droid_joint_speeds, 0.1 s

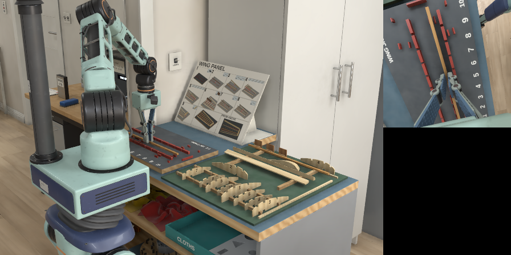R joints -64 48 -32 92 31 49 -69, 430 366 55, 0 -1 -100, -100 0 0, 7. Torso joints 430. Base. Camera -592 -1081 701, 62 72 -33, 76 -65 -1

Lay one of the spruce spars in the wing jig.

[-0.01, 0.02, -0.02, 0.00, 0.03, 0.00, -0.02, 1.00, 0.004, 0.000, 0.000, 0.00]
